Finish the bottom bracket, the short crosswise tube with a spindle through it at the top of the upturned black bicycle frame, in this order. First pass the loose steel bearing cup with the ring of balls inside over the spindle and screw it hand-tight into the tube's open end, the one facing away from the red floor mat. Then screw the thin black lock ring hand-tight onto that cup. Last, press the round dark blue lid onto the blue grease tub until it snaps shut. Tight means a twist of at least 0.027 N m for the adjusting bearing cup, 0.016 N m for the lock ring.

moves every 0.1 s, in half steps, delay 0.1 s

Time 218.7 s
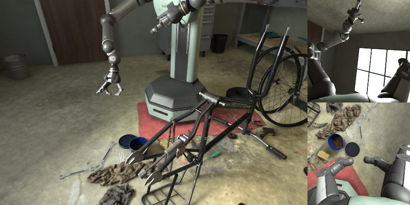C531 R430650520490593464404500528022t500479629i523599632m500519630r477603629e415550613 L499544500418554520480505402126t500602625i523399629m500399629r477398629e632507506

R500536502i500504497e500540500 L500536502e498540498
R500540500i500501499e502542498 L500538502e498542498
R500538500e502540498 L500538502e498540498
R500536502e500538498 L500536502e498538498
R500538502e500540498 L500538502e498540498
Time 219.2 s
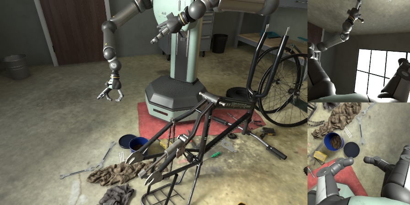C531 R430661520490593464404500528022t500479629i523602629m500519630r477603629e415564613 L499555500418554520480505402126t500602625i523399629m500399629r477398629e632521506

R500542500e502544498 L502542502e498542500
R500540500e502544498 L502542502e498544498
R500536502e500540498 L500538502e498542498
R500536502e500540498 L500536502e498540498
R500542500e502544498 L500540502e498542498
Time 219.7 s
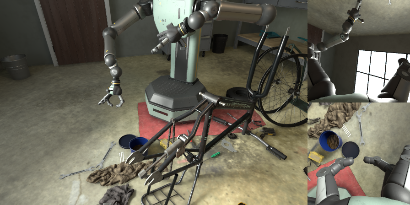C531 R430672520490593464404500528022t500479629i523602629m500519630r477603629e415575613 L499567500418554520479505402126t500602625i523399629m500399629r477398629e632532506

R500542500e502544498 L500540502e498542498
R502542502e502544498 L500542502e498542498
R500540502e500542498 L500540502e498542498
R500542500e502542498 L500542500e498544498
R500538500e502540498 L500538500e498542498
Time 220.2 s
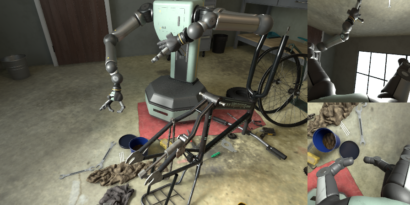C531 R430684520490593464404500528022t500479629i523602629m500519630r477603629e415587613 L499579500418554520480505402126t500602625i523399629m500399629r477398629e632544506

R502534500e500538498 L500534502e498536498
R500538502e500540498 L500538502e498540500
R500540502e500544500 L500540502e498544500
R500540500e500544500 L500540502e498544500
R500540500e502544498 L500540502e498544500
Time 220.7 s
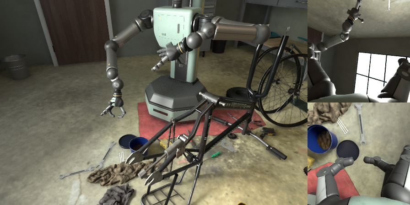C531 R430695520490593464404500528022t500479629i523602629m500519630r477603629e415598613 L499589500418554520480505402126t500602625i523399629m500399629r477398629e632555506

R500542500e502544498 L502542502e498544500
R500540500e502542498 L500540502e498542500
R500540500e500540498 L500540502e498540498
R500540502e500542498 L500540500e498542498
R500542502e502544500 L500542500e498544500
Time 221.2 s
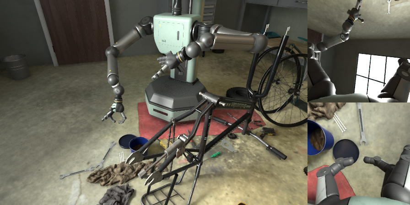C531 R430706520490593464404500528022t500479629i523602629m500519630r477603629e415607613 L499600500418554520479505402126t500602625i523399629m500399629r477398629e632564506

R500538500e502542500 L500540502e498542500
R500536500e500538498 L500534502e498538500
R500540500e500540498 L502538502e498540500
R500540500e502544498 L502542500e498542500
R502538500e502542500 L500540500e498542498
